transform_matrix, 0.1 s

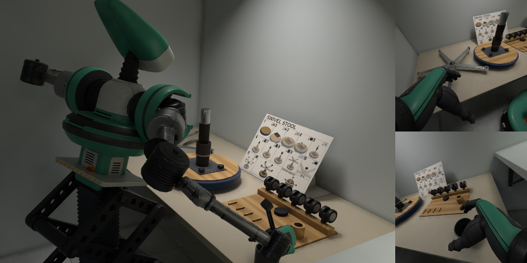R 184 -547 122, 32 78 -53, 93 -37 2, 89, tips 15 -5 124, 24 98 125, 6 99 126, -10 40 66, -21 39 59. L 371 524 229, -15 -46 -88, -96 29 0, 96, tips 15 12 123, 21 -106 124, 4 -106 125, -12 -107 122, -28 -104 102. Base. Camera -778 -1106 761, 71 64 -29, 68 -73 5
right matrix: 0.187 0.928 0.324 0.184 0.502 -0.373 0.780 -0.547 0.845 0.017 -0.535 0.122; gripper: 0.089; thumb: 0.015 -0.005 0.124; index: 0.024 0.098 0.125; middle: 0.006 0.099 0.126; ring: -0.010 0.040 0.066; little: -0.021 0.039 0.059
left matrix: -0.255 -0.956 -0.146 0.371 -0.837 0.294 -0.461 0.524 0.484 0.004 -0.875 0.229; gripper: 0.096; thumb: 0.015 0.012 0.123; index: 0.021 -0.106 0.124; middle: 0.004 -0.106 0.125; ring: -0.012 -0.107 0.122; little: -0.028 -0.104 0.102
base: 0.000 0.000 0.000

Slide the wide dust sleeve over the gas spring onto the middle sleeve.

right matrix: 0.199 0.925 0.324 0.169 0.498 -0.380 0.779 -0.566 0.844 0.007 -0.536 0.095; thumb: 0.015 -0.006 0.124; little: -0.022 0.039 0.059
left matrix: -0.255 -0.956 -0.146 0.371 -0.837 0.294 -0.461 0.524 0.483 0.005 -0.875 0.229
